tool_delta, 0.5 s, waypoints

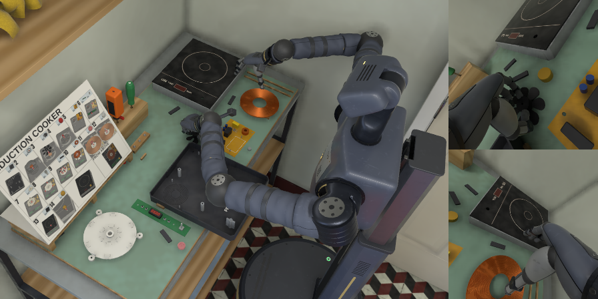R 202 1290 1344, 0 100 0, -79 0 62, 96, tips 15 -12 123, 21 106 124, 4 106 125, -13 107 122, -28 104 102. L 11 1414 1156, 0 100 2, 56 2 -83, 14, tips 17 -27 106, 17 -66 108, 7 -45 63, -10 -42 56, -22 -42 51. Base. Camera 2253, 7 79 61, 100 -8 0

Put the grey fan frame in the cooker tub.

R500500500t500500500 L500500500500500500507t500505501i500496500m500500500r500501501l501501501 B500500500
